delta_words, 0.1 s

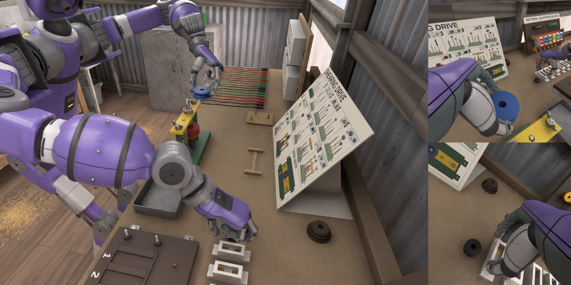R 33 472 325, 0 100 1, 98 0 -18, 41, tips 15 19 124, 24 75 126, 6 75 125, -10 40 66. L -35 299 701, -26 82 -51, -89 1 46, 32, tips 15 -15 124, 16 -78 125, 7 -45 64, -10 -42 56. Base. Camera 529, 0 58 82, 100 0 0

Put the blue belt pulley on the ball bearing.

R right 0 open 1t500500501i500500500m500500501r500500500 L left 39 down 3 away 11 tipaway 0 close 15t503480497i502521496m500500499r500499500 B500500500
